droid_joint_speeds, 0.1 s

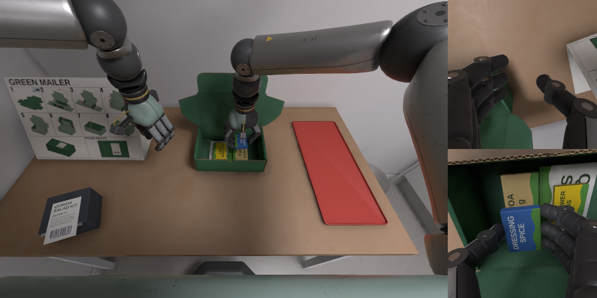R joints 107 13 -115 86 -71 18 73, 565 -63 895, -1 -1 -100, 2 100 -1, 41, tips 0 -29 145, 23 28 146, 0 29 146, -23 30 146. L joints 127 38 -120 114 -73 23 46, 489 202 995, 1 1 -100, 45 89 1, 34, tips 0 27 145, 23 -25 146, 0 -25 147, -23 -25 147. Torso joints 686. Base. Head 0 52. Camera 131 2 1405, 61 0 -79, 0 -100 0

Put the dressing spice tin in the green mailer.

[-0.22, 0.02, -0.05, 0.01, 0.17, -0.25, 0.01, 0.80, 0.000, 0.000, 0.000, 0.000, 0.000, 0.000, 0.000, 0.000, 0.000, 0.000, 0.000, 0.000, 0.00, 0.02, 0.00, 0.01, 0.00, -0.01, 0.00, 0.73, 0.000, 0.000, 0.000, 0.000, 0.000, 0.000, 0.000, 0.000, 0.000, 0.000, 0.000, 0.000, 0.001, 0.000, 0.000, 0.00, 0.00, 0.00]
